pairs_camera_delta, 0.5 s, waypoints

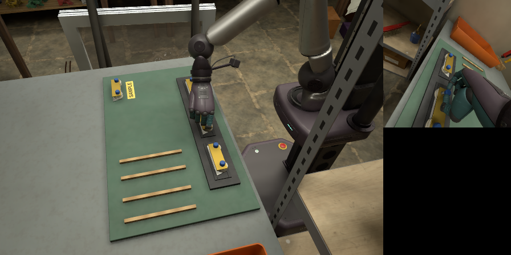R 46 -14 926, -1 66 75, 5 75 -66, 4, tips 18 33 106, 18 60 108, 7 44 65, -10 42 58, -22 41 53. Base. Camera 737, 1 -66 -75

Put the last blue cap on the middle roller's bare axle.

position x=+5 y=+4 z=+5 rotation rx=+0.0 ry=+0.2 rz=+0.2 grip=-4 thumb thumb_x=+0 thumb_y=+3 thumb_z=-1 index index_x=+1 index_y=-3 index_z=-2 middle middle_x=+0 middle_y=+0 middle_z=+0 ring ring_x=+0 ring_y=-1 ring_z=+0 little little_x=+0 little_y=+0 little_z=+0
